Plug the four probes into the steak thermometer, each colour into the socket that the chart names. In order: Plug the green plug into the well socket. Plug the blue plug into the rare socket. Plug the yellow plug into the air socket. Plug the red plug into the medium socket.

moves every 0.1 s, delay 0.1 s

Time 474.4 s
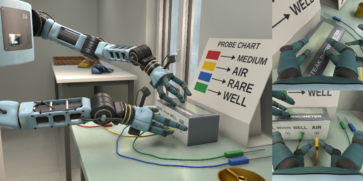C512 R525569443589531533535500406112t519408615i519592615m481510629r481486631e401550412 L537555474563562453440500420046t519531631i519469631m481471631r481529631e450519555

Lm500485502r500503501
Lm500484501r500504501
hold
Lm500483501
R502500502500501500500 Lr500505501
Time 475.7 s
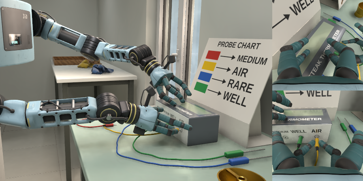C512 R529570445590531531533500406112t519408615i519592615m481510629r481486630e404550416 L537555474563562453440500420046t519531631i519469631m481469631r481529631e450519555

hold
Lr500509501
hold
hold
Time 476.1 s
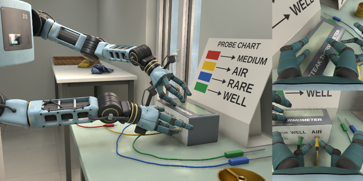C512 R530570445590531531533500406112t519408615i519592615m481510629r481487630e405550416 L537555474563562453440500420046t519531631i519469631m481469631r481530631e450519555

Rm500507499r500495500 Lr500510501
Rm500506499r500493500
Rm500506499r500492500
Rm500506500r500496500 Lm500482500r500510501
Rm500503502r500501500 Lr500510501
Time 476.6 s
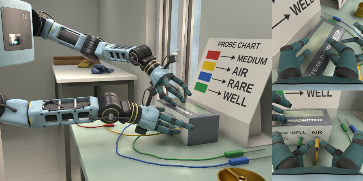C512 R530570445590531531533500406112t519408615i519592615m481515628r481481630e405550416 L537555474563562453440500420046t519531631i519469631m481469631r481530631e450519555

Rr500503501 L501509503r500510501
Rm500499502 Lm500485500r500510501
hold
Rm500499501r500501500 Lm500487501
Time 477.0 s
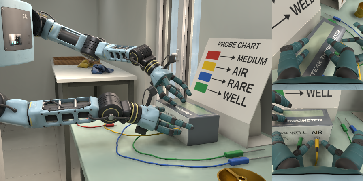C512 R530569445590531531533500406112t519408615i519592615m481517630r481482631e405550416 L537555474563562453440500420046t519531631i519469631m481466631r481531631e450519555

Rr500501500 Lr500511502
Lm500488501
hold
Lm500489500r500511501
Lm500490500
Lm500491500
hold
Lm500492500
R500501499 Lm500492500
Lm500493500
hold
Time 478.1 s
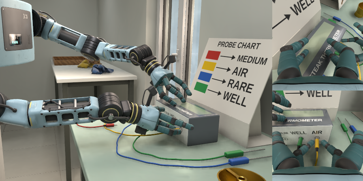C512 R530570445590531531533500406112t519408615i519592615m481517631r481483631e405550416 L538555474563562453440500420046t519531631i519469631m481466631r481531631e450519555

Lm500494500
hold
Lm500495500
R498500500 Lr500510500
R493501499500499499500 Lm500496500
R489502497500499498500
